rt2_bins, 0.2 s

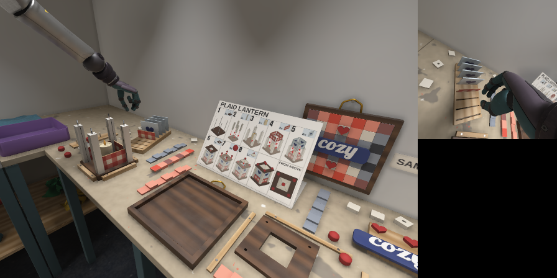R 641 239 203, 2 -2 -100, 99 -14 3, 12, tips 15 33 124, 24 60 125, 6 61 126, -10 40 66, -22 39 59. Base. Camera 238 -646 466, 67 62 -41, 69 -72 4

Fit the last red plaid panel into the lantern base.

0 149 132 94 129 104 175 224 128 128 128 128 128 128 128 128 128 128 128 128 128 128 128 128 128 128
